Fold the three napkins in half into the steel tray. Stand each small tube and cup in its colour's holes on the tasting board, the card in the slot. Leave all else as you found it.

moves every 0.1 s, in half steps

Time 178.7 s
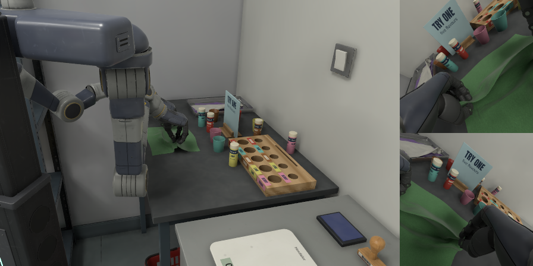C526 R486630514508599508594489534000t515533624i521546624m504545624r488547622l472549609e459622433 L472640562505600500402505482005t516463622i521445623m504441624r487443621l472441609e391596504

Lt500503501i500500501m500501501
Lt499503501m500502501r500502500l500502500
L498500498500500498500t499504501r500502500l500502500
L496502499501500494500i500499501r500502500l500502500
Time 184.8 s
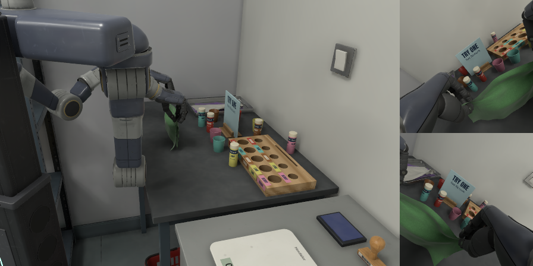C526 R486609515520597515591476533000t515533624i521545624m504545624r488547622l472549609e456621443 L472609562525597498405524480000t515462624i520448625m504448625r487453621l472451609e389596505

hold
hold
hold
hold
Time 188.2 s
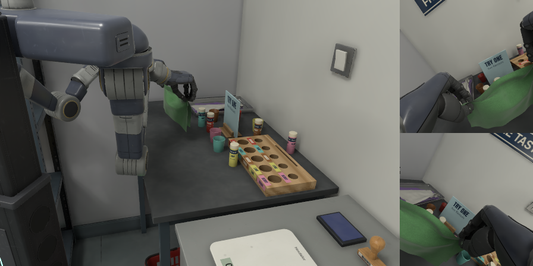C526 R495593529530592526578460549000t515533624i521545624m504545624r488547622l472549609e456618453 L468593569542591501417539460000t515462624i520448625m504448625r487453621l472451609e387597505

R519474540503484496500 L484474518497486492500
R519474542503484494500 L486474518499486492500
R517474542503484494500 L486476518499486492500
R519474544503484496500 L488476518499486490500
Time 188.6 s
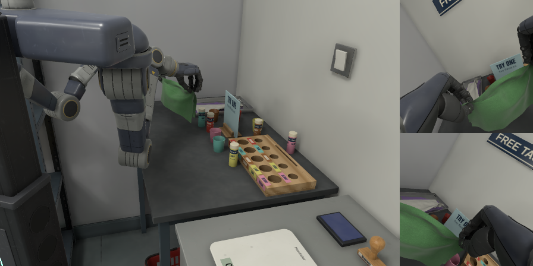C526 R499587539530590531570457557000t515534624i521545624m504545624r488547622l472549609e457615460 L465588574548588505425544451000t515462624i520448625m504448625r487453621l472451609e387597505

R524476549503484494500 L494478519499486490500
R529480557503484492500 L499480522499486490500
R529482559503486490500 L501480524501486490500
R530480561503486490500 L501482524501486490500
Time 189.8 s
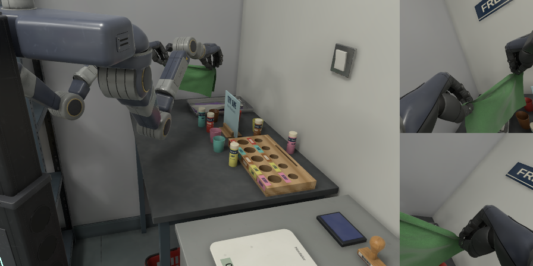C526 R518575579535582546539443572000t515534624i521545624m504545624r488547622l472549609e469601481 L470576589562574524456559433000t515462624i520448625m504448625r487453621l472451609e391596504

R533490540505494491500 L531490504505492493500
R533490538507494491500 L531490506505492493500
R533490538507496491500 L531492506505492491500
R533490538505496491500 L529490507505492491500
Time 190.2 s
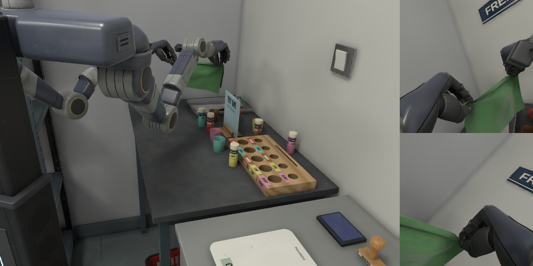C526 R526573589538578550533438571000t515534624i521545624m504545624r488547622l472549609e474596485 L478574591565570531463564432000t515462624i520448625m504448625r487453621l472451609e395594503

R531490541507494491500 L531490504505494491500
R533490538507494491500 L531490504505492493500
R531490539505494493500 L533492504505492493500
R531488537505494493500 L533490506505492493500
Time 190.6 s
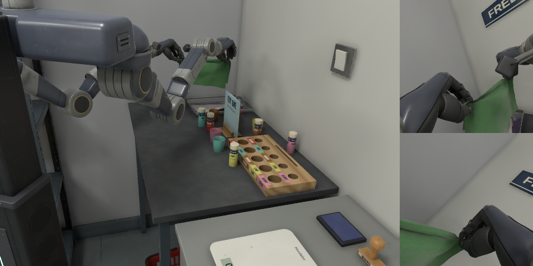C526 R534571598539574555526434570000t514534624i521545624m504545624r488547622l472549609e479590488 L485572593566565537470568433000t515462624i520448625m504448625r487453621l472451609e399592502

R532492528507498493500 L535492504505496495500
R535494520507500493500 L536494502505498495500
R534496518505500493500 L537496504
R536496516505500493500 L537496504504498498500
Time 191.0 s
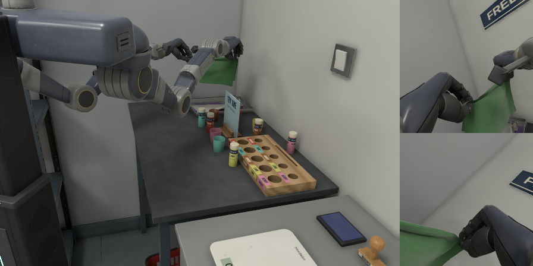C526 R542570604543569558522430568000t514534624i521545624m504545624r488547622l472549609e484584490 L494571595567562540473571434000t515462624i520448625m504448625r487453621l472451609e404587502

R534496516505500493500 L537494504506498497500
R534494518505500495500 L537496504504498498500
R532494518505500495500 L536496502504498498500
R534494518503500494500 L534496502504498498500
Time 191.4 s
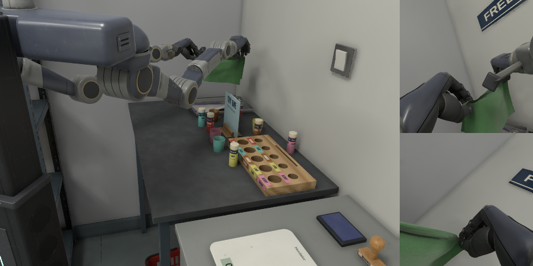C526 R550570608545566560520427565000t514533624i521545624m504545624r488547622l472549609e489577492 L503571596568560542475573436000t515462624i520447625m504448625r487453621l472451609e409580502

R532496518503500494500 L535496504504498498500
R530494512505500495500 L532494500504498498500
R515496504 L518496496
hold
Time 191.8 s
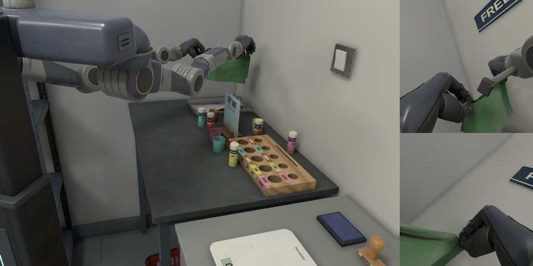C526 R556570612547563562518425563000t514533624i521545624m504545624r488547622l472549609e494567494 L510571597568559544477574437000t515462624i520447625m504448625r487453621l472451609e415571501

hold
hold
hold
hold
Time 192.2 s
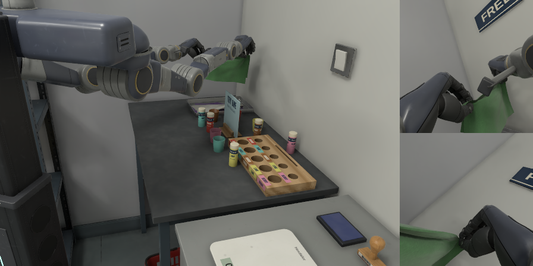C526 R556569612547563562518425563000t514533624i521545624m504545624r488547622l472549609e493568494 L509571597568558544477574437000t515462624i520447625m504448625r487453621l472451609e415571501

R497498492 L494496497
R497496490 L492496497
hold
hold
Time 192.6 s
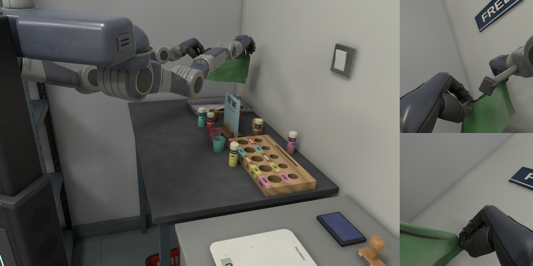C526 R556569611547563562518425563000t514533624i521545624m504545624r488547622l472549609e493569493 L509570597568558544477574437000t515462624i520447625m504448625r487453621l472451609e415571501

hold
hold
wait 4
B501501500
B508505500
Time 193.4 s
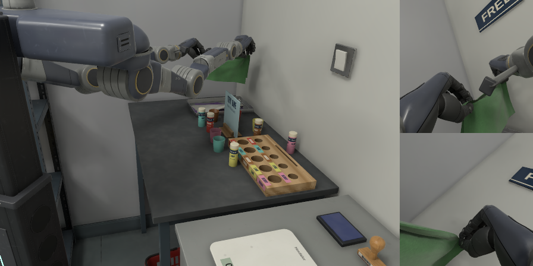C526 R556569611547563562518425563000t514533624i521545624m504545624r488547622l472549609e493569493 L509570597568558544477574437000t515462624i520447625m504448625r487453621l472451609e415571501

B518511500
B528517500
B536522501
L493500505 B542526501
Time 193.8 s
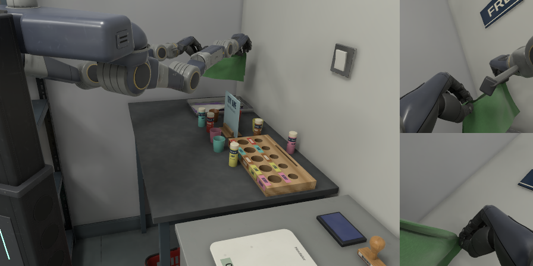C526 R552569623547563562518425563000t514533624i521545624m504545624r488547622l472549609e490568506 L505570609568559545477574437000t515462624i520447625m504448625r487453621l472451609e411571514

R496498498500500498500 B543527501
B540525501
B533521501
B525515501
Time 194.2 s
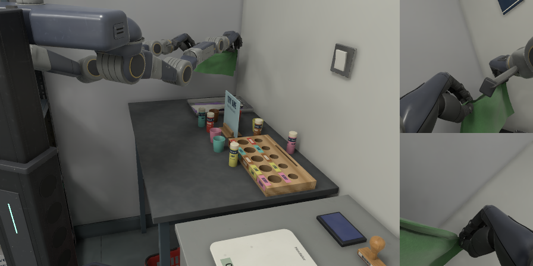C526 R545570645547563562517425564000t514533624i521545624m504545624r488547622l472549609e483569526 L498571630568559544477574437000t515462624i520447625m504448625r487453621l472451609e405572533

B515509500
hold
hold
hold
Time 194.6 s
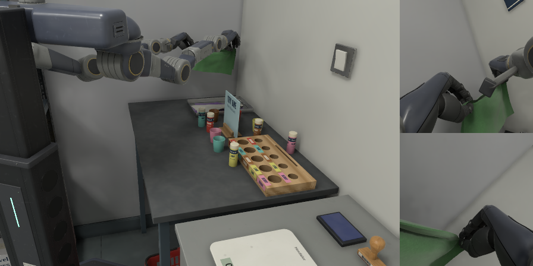C526 R544569648547563562517425564000t514533624i521545624m504545624r488547622l472549609e482570530 L497570634568558545477574437000t515462624i520447625m504448625r487453621l472451609e403572537

hold
hold
hold
hold
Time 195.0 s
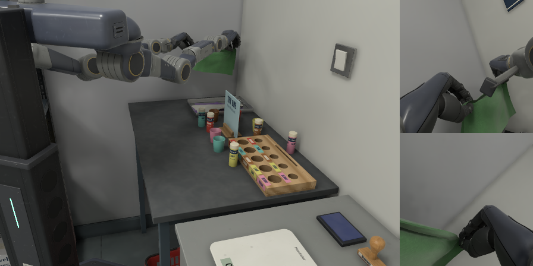C526 R544570648547563562517425564000t514533624i521545624m504545624r488547622l472549609e482569530 L497570634568558545477574437000t515462624i520447625m504448625r487453621l472451609e403571538

hold
hold
hold
R496498496
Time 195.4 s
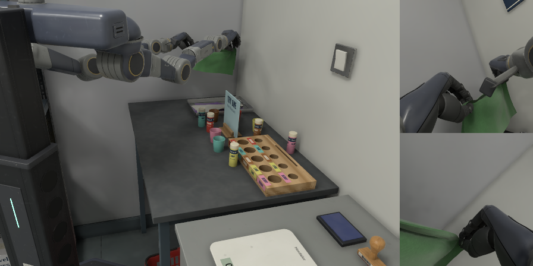C526 R544569648547563562517425564000t514533624i521545624m504545624r488547622l472549609e482569530 L497570633568558545477574437000t515462624i520447625m504448625r487453621l472451609e403571538

R496500496 L494500499
R496506496e502502502 L494508499e499504506
R497520494e502516502 L496522496e498518504
R497534494e500528502 L498534496e500530504
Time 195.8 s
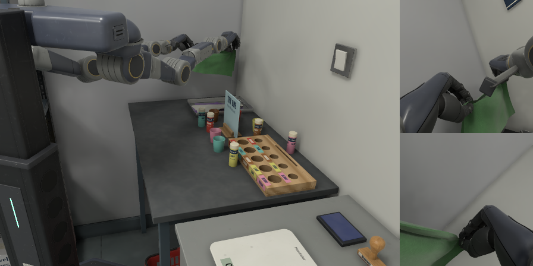C526 R543572648547563562517425564000t514533624i521545624m504545624r488547622l472549609e482572530 L497573634568558545477574437000t515462624i520447625m504448625r487453621l472451609e403574538

R498544496e500536502 L498542496e498536504
R498554496e500540502 L496552496e496542504
R498546496e500538502 L494548497e496540504
R495538495e500534502 L496540496e498536504
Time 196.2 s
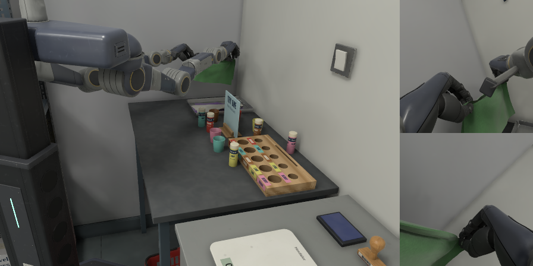C526 R544583648547563562517425564000t514533624i521545624m504545624r488547622l472549609e482581530 L497584634568559545477574437000t515462624i520447625m504448625r487453621l472451609e403584538

R497534494e502532502 L496534496e498532504
R497536494e502532502 L495536495e498534504
R497536494e502532502 L496536496e498534504
R498536496e500532502 L496536496e498532504
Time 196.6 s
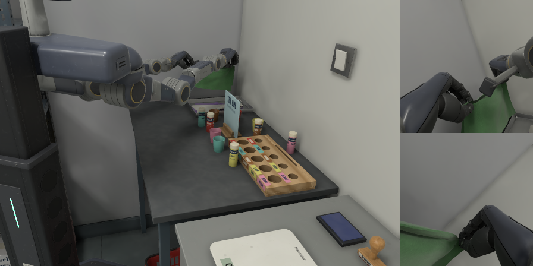C526 R543592648547563562517425564000t514533624i521545624m504545624r488547622l472549609e482590530 L497593634568558545477574437000t515462624i520447625m504448625r487453621l472451609e403592538

R498536496e500532502 L496536496e498534504
R498534496e500532502 L496538496e498534504
R497536494e500534502 L496538496e498534504
R497532494e502532502 L496532496e500532504
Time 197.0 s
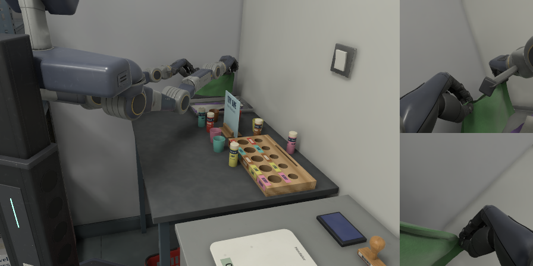C526 R543600648547563562517425564000t514533624i521545624m504545624r488547622l472549609e482599530 L497602634568558545477574437000t515462624i520447625m504448625r487453621l472451609e403601538

R498524496e502528502 L496522496e500528504
Re502512504 L498508496e500514504
hold
R497496494
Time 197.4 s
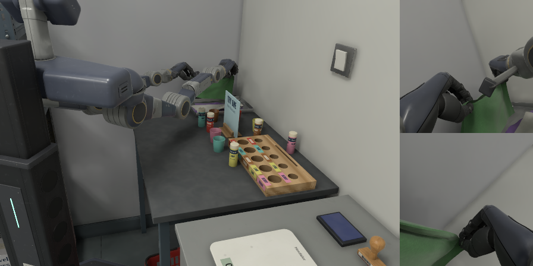C526 R544603648547563562517425563000t514533624i521545624m504545624r488547622l472549609e482603530 L497605634568558545477575437000t515462624i520447625m504448625r487453621l472451609e404606538

hold
hold
hold
hold
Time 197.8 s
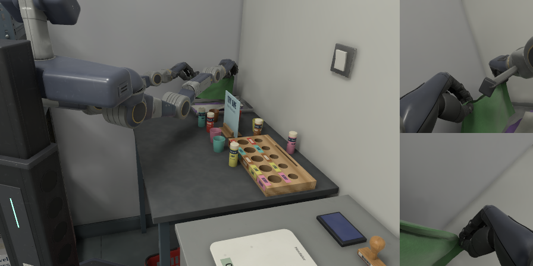C526 R544604648547563562517425564000t514533624i521545624m504545624r488547622l472549609e482603530 L497605634568558545477574437000t515462624i520447625m504448625r487453621l472451609e403606538

hold
hold
R499506494 L501512488496502498500
R502514496498500500500 L506526481492502499500
R504518496 L509532477492502499500
